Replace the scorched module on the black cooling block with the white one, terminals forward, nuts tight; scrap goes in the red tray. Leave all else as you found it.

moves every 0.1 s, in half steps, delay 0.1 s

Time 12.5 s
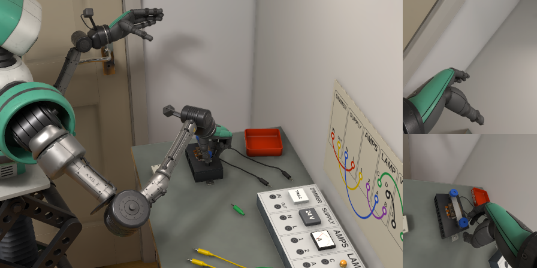C535 R504783638500600500553500585027t514528624i524572626m506567625r490540566l479539560e455759546 L462716709598508480479527406096t515512623i521394624m504394625r487393622l472396602e366788668

R456500522i500493499
R460502523t501499501i500490499
R483502532i500493499m500493499
R511502541i500499500m500491498
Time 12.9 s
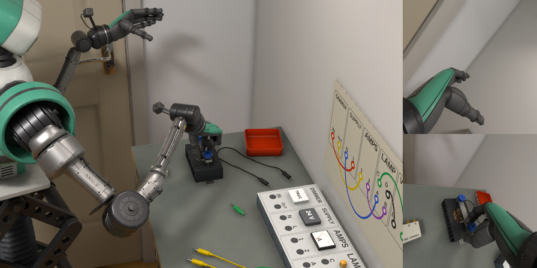C535 R497783643500600500552500585028t515526624i524566625m506572626r490540566l479539560e454760546 L462716709598508480479527406096t515512623i521394624m504394625r487393622l472396602e366788668

R530498520i500502500m500496499
R534500491m501500500
R537498478m500501500
R537498475
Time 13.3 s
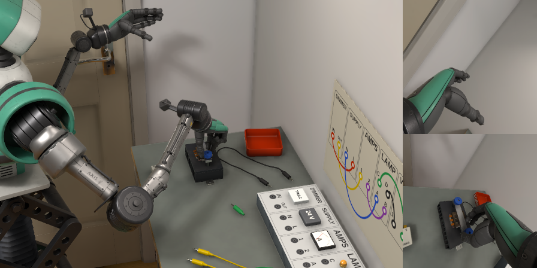C535 R502783645499600500552501585029t520523625i524567625m507566625r490540566l479539560e456761552 L462716709598508480479527406096t515512623i521394624m504394625r487393622l472396602e366788668

R517500465t494506498
R487500460t496507498
R473500489t499502499
R475498523t500500501
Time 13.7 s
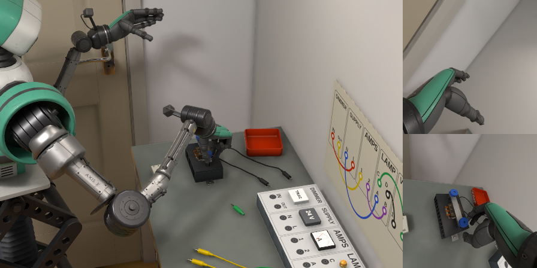C535 R504783638500600500552500585026t514528624i524571626m506567625r490540566l479539560e455759546 L462716709598508480479527406096t515512623i521394624m504394625r487393622l472396602e366788668

R481500528t501499501i500495500
Ri500496500
Ri500499500
hold
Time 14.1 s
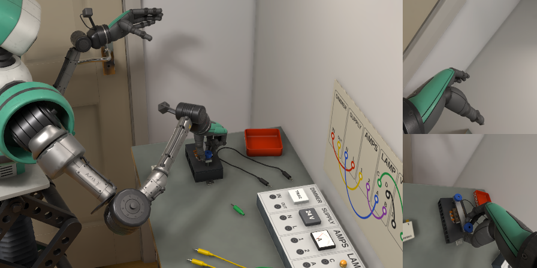C535 R501783642500600500552500585025t515527625i524567626m506567625r490540566l479539560e455760548 L462716709598508480479527406096t515512623i521394624m504394625r487393622l472396602e366788668

hold
R495498494
R487498488
R475500493
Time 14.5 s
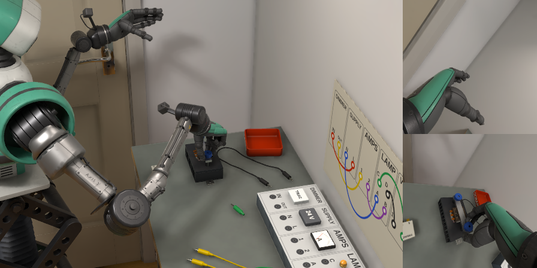C535 R500783641500600500552500585026t515527625i524567626m506569625r490540566l479539560e455760548 L462716709598508480479527406096t515512623i521394624m504394625r487393622l472396602e366788668

R468500509
R485502529m500493499
R513502540m500491498
R530498520m500496499
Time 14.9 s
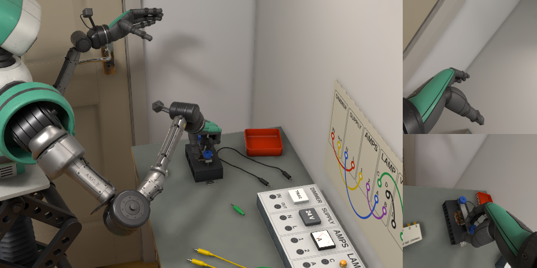C535 R497783645500600500552500585026t515527625i524567626m506568625r490540566l479539560e455761548 L462716709598508480479528406096t515512623i521394624m504394625r487393622l472396602e366788668

R534498491m501500500
R540498477m500502501
R539500475
R517500465t493507499
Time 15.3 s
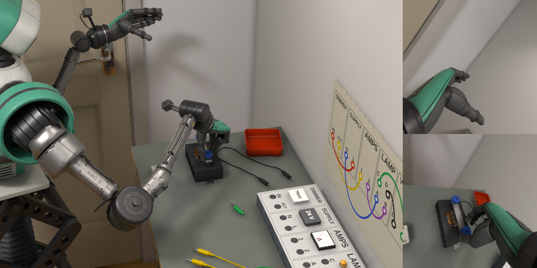C535 R504783644500600500552500585032t518520626i524567626m507567625r490540566l479539560e456760551 L461716709598508480479528406096t515512623i521394624m504394625r487393622l472396602e366788668

R486502459t497506499
R467498480t499502500
R461498508t501500500
R457500520t501499500i499493499
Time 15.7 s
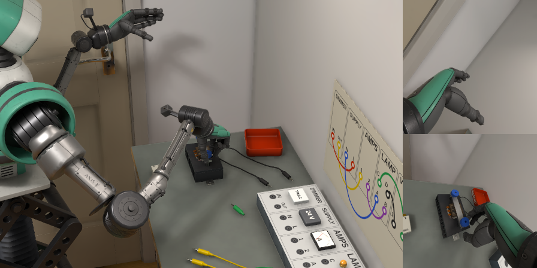C535 R502783639500600500552499585028t514528625i524574627m506567626r490540566l479539560e454759545 L462716709598508480479528406096t515512623i521394624m504394625r487393622l472396602e366788668

R461502521i499491498m500498499
R486502532m500493498
R514500541i500499500m500492498
R530498520i500502501
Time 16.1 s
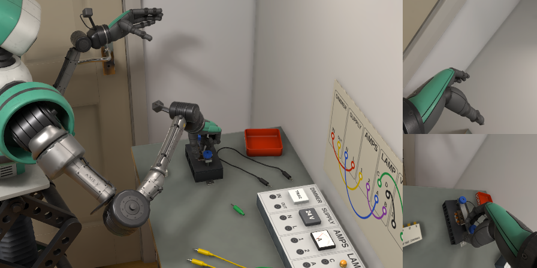C535 R497783645500600500552500585025t515527624i524565625m506568625r490540566l479539560e454761548 L462716709598508480479528406096t515512623i521394624m504394625r487393622l472396602e366788668

R534500491m501500500
R539500479m500501500
R539498475
R514500465t497507499
